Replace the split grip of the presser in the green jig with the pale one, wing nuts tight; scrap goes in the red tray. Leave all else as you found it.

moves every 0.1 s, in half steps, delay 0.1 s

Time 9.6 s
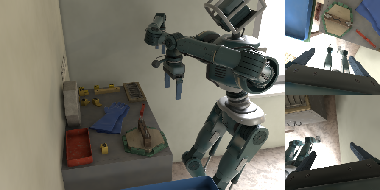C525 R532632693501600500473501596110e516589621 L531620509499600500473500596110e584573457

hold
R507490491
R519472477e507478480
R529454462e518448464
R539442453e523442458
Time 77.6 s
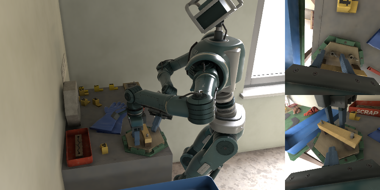C525 R512671510460556427412500548000e534639626 L491669492500600500482500598048e544603440

hold
hold
L500502500500500500460
L500502500500500500460
L500500500500500500460
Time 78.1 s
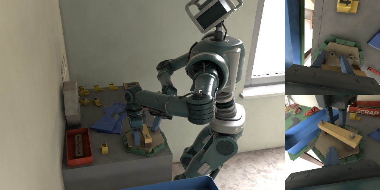C525 R512671510461556427412500548000e534639626 L491669492500600500482500598041e544603440

L498500501500500500461
Re499498498 L498496501e504508498
L499478498
L499458498
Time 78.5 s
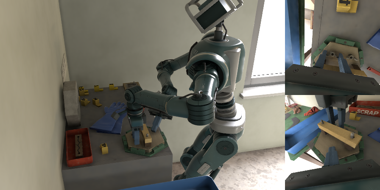C525 R512671510461556427412500548000e534639626 L491668492500600500482500598038e544604440

L499446498500490500500
L503442497500480500500
L517450489500472500500
L531464481500470500500
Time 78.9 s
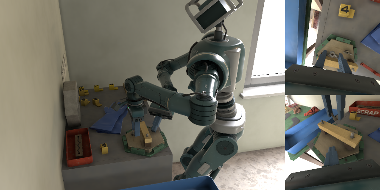C525 R512671510461556427412500548000e534639626 L492656491500600500473500596038e546604440

L536478476500474500500
L533492480500480500500
L525500483499488498500
L517502489
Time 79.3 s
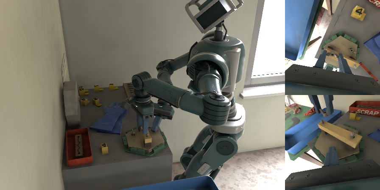C525 R512671510461556427412500548000e534639626 L499652487499600500457500590038e555603438

L508500494
hold
hold
hold
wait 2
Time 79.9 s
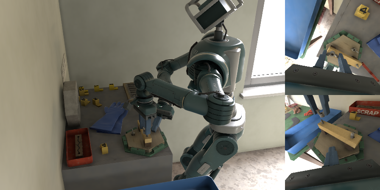C525 R512671510461556427412500548000e534639626 L501652486500600500456500590038e558602438

hold
L497502497
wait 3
L503502501
L505502502
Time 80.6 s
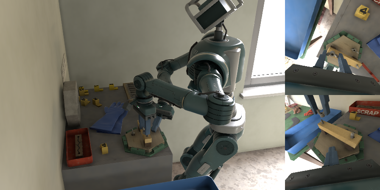C525 R512671510461556427412500548000e534639626 L501652486500600500456500590038e558602438

L510502502
L510502504
L508504503
L503508501
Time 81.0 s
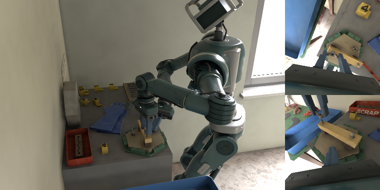C525 R512671510461556427412500548000e534639626 L502653486500600499456500590038e559602438

L500512500
L500514500
L500512500
L500518500502500499500
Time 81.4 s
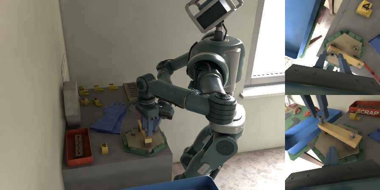C525 R512671510461556427412500548000e534639626 L503654487500600499456500590038e559602438

R497502499500500500500 L500502500
L500500500
hold
hold
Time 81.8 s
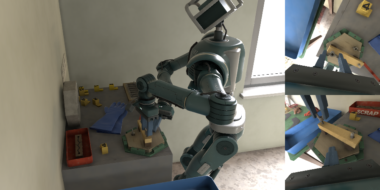C525 R512671510460555427412500548000e534639626 L503654487500600500456500590038e559602438

hold
hold
L503500501
R500502500 L503498501
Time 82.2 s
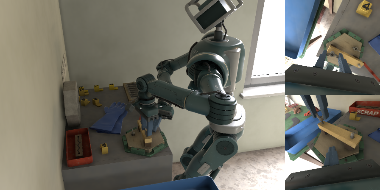C525 R512671510460556427412500548000e534639626 L503654487500600500456500590038e559602438

R500506500 L503498501
R500510500
hold
R499512503
